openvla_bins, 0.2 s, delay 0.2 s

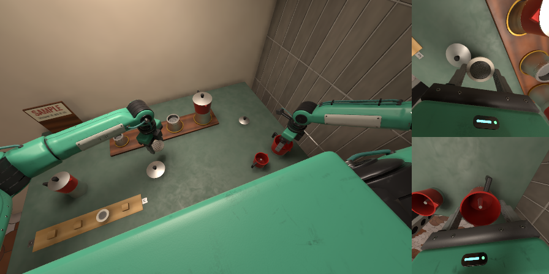R 376 29 768, -1 57 82, 70 -59 42, 87. L -224 36 716, 0 57 82, 34 -77 54, 64. Base. Camera 719, 0 -57 -82

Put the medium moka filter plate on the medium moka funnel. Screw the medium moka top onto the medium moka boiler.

128 128 128 128 128 128 178 144 94 147 128 128 128 127 128 128 128
